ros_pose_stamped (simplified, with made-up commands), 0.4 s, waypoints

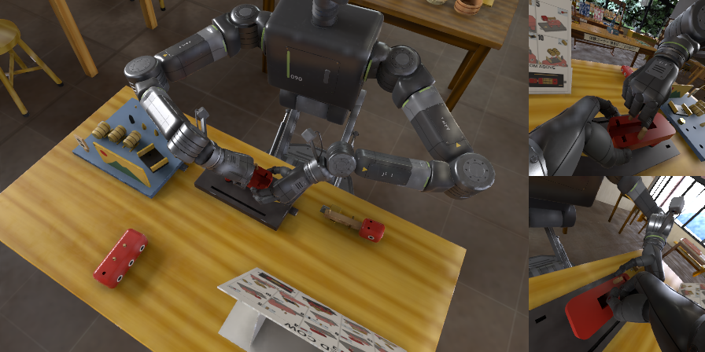R 440 -64 69, -10 -3 -99, -39 92 1, 0, tips 35 65 102, 21 42 64, 6 40 64, -10 38 59, -22 37 55. L 429 -4 68, -16 -77 -61, -99 14 8, 54, tips 15 -9 124, 23 -78 125, 6 -78 125, -10 -43 56, -22 -42 51. Base. Camera 916 205 900, -51 -21 -83, -40 91 1
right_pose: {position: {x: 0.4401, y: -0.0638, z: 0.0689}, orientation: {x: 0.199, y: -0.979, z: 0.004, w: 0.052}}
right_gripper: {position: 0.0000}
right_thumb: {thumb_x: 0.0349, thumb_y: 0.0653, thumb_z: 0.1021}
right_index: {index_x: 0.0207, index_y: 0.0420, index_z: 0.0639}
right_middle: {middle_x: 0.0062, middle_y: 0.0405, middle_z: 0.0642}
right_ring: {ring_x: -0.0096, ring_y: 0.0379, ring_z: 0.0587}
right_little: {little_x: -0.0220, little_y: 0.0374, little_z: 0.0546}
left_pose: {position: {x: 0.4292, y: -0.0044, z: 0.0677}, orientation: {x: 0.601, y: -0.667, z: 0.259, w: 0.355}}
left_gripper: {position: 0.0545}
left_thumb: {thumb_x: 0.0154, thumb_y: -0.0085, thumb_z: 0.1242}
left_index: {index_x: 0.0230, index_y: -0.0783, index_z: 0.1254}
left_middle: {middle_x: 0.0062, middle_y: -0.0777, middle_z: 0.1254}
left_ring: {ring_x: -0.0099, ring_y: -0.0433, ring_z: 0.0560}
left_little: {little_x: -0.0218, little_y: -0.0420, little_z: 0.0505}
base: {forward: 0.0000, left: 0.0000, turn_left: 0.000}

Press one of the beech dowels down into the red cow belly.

right_pose: {position: {x: 0.4356, y: -0.0659, z: 0.0789}, orientation: {x: 0.203, y: -0.977, z: 0.010, w: 0.059}}
right_thumb: {thumb_x: 0.0344, thumb_y: 0.0655, thumb_z: 0.1019}
right_index: {index_x: 0.0208, index_y: 0.0419, index_z: 0.0639}
right_middle: {middle_x: 0.0053, middle_y: 0.0404, middle_z: 0.0640}
right_ring: {ring_x: -0.0097, ring_y: 0.0372, ring_z: 0.0587}
right_little: {little_x: -0.0217, little_y: 0.0376, little_z: 0.0549}
left_pose: {position: {x: 0.4299, y: -0.0042, z: 0.0680}, orientation: {x: 0.605, y: -0.668, z: 0.259, w: 0.348}}
left_gripper: {position: 0.0408}
left_thumb: {thumb_x: 0.0154, thumb_y: -0.0304, thumb_z: 0.1214}
left_index: {index_x: 0.0223, index_y: -0.0664, index_z: 0.1233}
left_middle: {middle_x: 0.0056, middle_y: -0.0675, middle_z: 0.1224}
left_ring: {ring_x: -0.0100, ring_y: -0.0435, ring_z: 0.0559}
left_little: {little_x: -0.0214, little_y: -0.0420, little_z: 0.0504}
base: {forward: 0.0005, left: 0.0005, turn_left: 0.000}
